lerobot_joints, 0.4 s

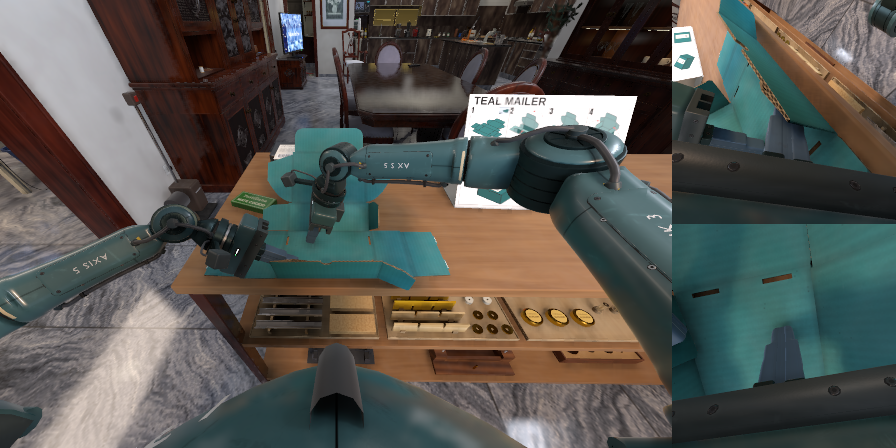R joints 96 10 -105 77 -72 61 -30, 496 61 837, 0 32 -95, 100 4 1, 0. L joints 46 58 -55 117 -73 52 -122, 403 92 860, 6 -83 -56, -29 52 -80, 0. Torso joints 289. Base. Head 0 42. Camera 111 0 1224, 75 0 -67, 0 -100 0
{"right_j1.pos": 96.1, "right_j2.pos": 10.3, "right_j3.pos": -104.8, "right_j4.pos": 77.3, "right_j5.pos": -71.7, "right_j6.pos": 61.2, "right_j7.pos": -30.5, "right_grip.pos": 0, "left_j1.pos": 46.3, "left_j2.pos": 58.1, "left_j3.pos": -54.8, "left_j4.pos": 116.8, "left_j5.pos": -73.5, "left_j6.pos": 52.0, "left_j7.pos": -121.9, "left_grip.pos": 0, "t1.pos": 289.4, "forward.pos": 0.0, "left.pos": 0.0, "turn_left.pos": 0.0, "pan.pos": 0.1, "tilt.pos": 41.9}

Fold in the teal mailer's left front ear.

{"right_j1.pos": 95.0, "right_j2.pos": 9.9, "right_j3.pos": -105.3, "right_j4.pos": 76.8, "right_j5.pos": -71.9, "right_j6.pos": 60.8, "right_j7.pos": -30.9, "right_grip.pos": 0, "left_j1.pos": 48.0, "left_j2.pos": 58.5, "left_j3.pos": -54.2, "left_j4.pos": 111.1, "left_j5.pos": -68.2, "left_j6.pos": 55.3, "left_j7.pos": -127.7, "left_grip.pos": 1, "t1.pos": 289.2, "forward.pos": -0.1, "left.pos": 0.1, "turn_left.pos": 0.0, "pan.pos": 0.2, "tilt.pos": 41.9}
